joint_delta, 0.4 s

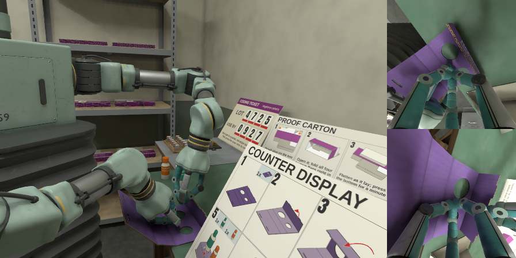R joints 62 2 -93 100 -149 66 -140, 377 217 18, 10 58 -81, 69 55 48, 0, tips 0 -4 145, 8 5 146, -6 7 145. L joints 90 57 -107 115 -107 83 81, 391 247 73, -17 -20 -97, 62 74 -26, 0, tips 0 8 146, 7 -3 145, -7 -3 145. Torso joints 369. Base. Camera 730 -273 413, -50 84 -22, 86 52 3

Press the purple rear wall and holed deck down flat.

R496498498492500494497500t500507496i493495495m505494497 L534516508435559550390500t500496499i494503497m506502497 B500500500
